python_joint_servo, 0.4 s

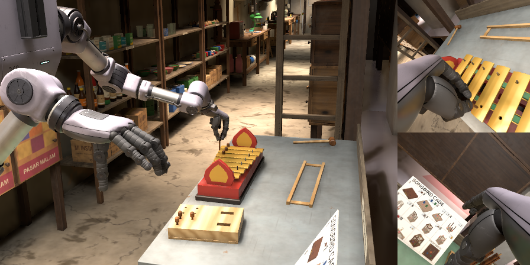R joints 11 27 132 23 -80 11, 522 -326 439, 36 1 -93, 92 14 36, 96, tips 15 -12 123, 26 105 124, 5 106 125, -16 106 122, -40 102 103. L joints -8 53 75 22 -52 64, 381 720 181, 0 -1 -100, -50 -87 1, 4, tips 15 -36 124, 21 -53 125, 5 -57 125, -12 -43 56, -28 -40 51. Torso joints 638. Base. Camera 865 -980 728, -31 91 -29, 95 31 -3
right.servo_j([0.189, 0.475, 2.298, 0.407, -1.402, 0.193])
right.gripper.move(0.096)
right.move_thumb(0.015, -0.012, 0.123)
right.move_index(0.026, 0.105, 0.124)
right.move_middle(0.005, 0.106, 0.125)
right.move_ring(-0.016, 0.106, 0.122)
right.move_little(-0.040, 0.102, 0.103)
left.servo_j([-0.141, 0.926, 1.303, 0.390, -0.900, 1.113])
left.gripper.move(0.004)
left.move_thumb(0.015, -0.036, 0.124)
left.move_index(0.021, -0.053, 0.125)
left.move_middle(0.005, -0.057, 0.125)
left.move_ring(-0.012, -0.043, 0.056)
left.move_little(-0.028, -0.040, 0.051)
torso.move(0.638)
base.move(0.000, 0.000, 0.000)

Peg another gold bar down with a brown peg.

right.servo_j([0.189, 0.476, 2.298, 0.408, -1.402, 0.193])
left.servo_j([-0.041, 0.845, 1.146, 0.335, -0.835, 1.032])
left.gripper.move(0.000)
left.move_thumb(0.017, -0.052, 0.118)
left.move_index(0.020, -0.046, 0.122)
left.move_middle(0.005, -0.047, 0.120)
left.move_little(-0.027, -0.040, 0.051)
